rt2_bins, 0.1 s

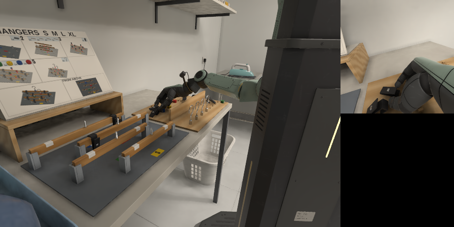R 369 421 36, -36 61 -71, 86 51 0, 15, tips 19 32 149, 20 80 150, 8 52 89, -13 49 80. Base. Camera -544 335 346, 93 3 -36, 3 -100 2

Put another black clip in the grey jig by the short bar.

0 128 128 128 128 128 128 239 128 130 128 128 126 128 128 128 128 128 128 128 128 128 128
